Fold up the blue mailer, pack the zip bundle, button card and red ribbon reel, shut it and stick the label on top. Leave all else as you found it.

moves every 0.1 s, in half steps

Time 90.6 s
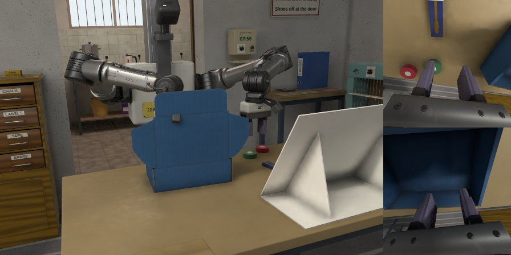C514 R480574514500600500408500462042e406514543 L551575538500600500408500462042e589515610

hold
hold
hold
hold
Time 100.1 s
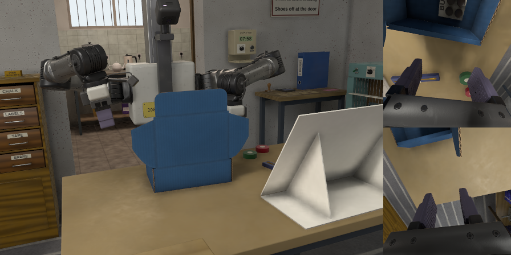C514 R437549484516598506525502403042e381519546 L533575531500600500474500597081e577520596

L604516593e598504594
L592520609e593508605
L583522619e587514614
L582522621e577520620
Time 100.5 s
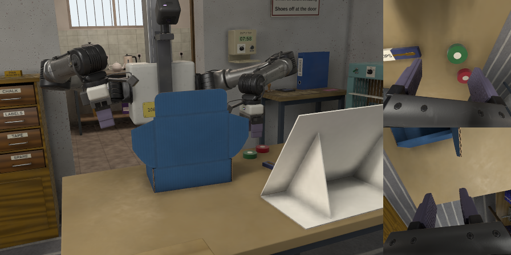C514 R437549484516598506525502403042e381519546 L552579555500600500474500597081e597521618

R500500500 L576524612e565526615
L565528595e551530603
L550540571e535530580
L532558548
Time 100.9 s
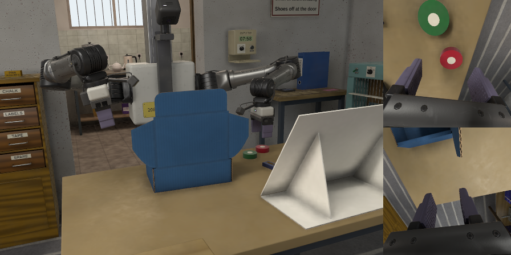C514 R438549484516598506525502403042e381519546 L565587573500600500474500597081e608527640

L516562528
L508550513
L502532502
hold
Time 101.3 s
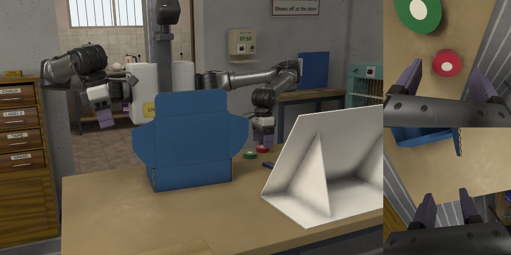C514 R437549484516598506525502403042e381519546 L566596576500600500474500597081e610532643

hold
hold
L500500500
L500510500500500500469
L497526496
